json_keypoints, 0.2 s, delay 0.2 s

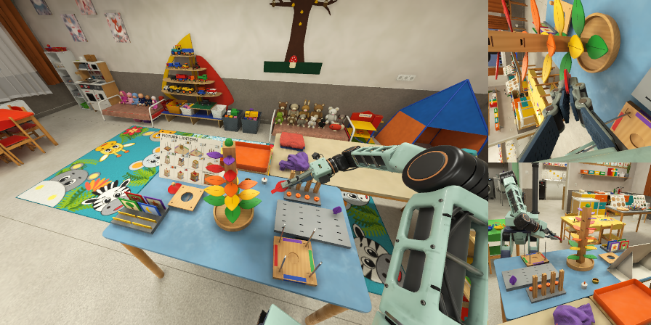R 495 274 265, -50 70 -51, 55 -20 -81, 3. Base. Camera -8 179 794, 65 40 -64, 52 -85 0
{"arm": {"points": [555.0, 190.3, 326.5, 489.0, 276.7, 274.4, 501.5, 272.2, 256.0]}, "base": [0.0, 0.0, 0.000]}

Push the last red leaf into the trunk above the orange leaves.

{"arm": {"points": [534.8, 239.0, 336.5, 474.9, 338.7, 305.5, 481.2, 334.7, 286.9]}}
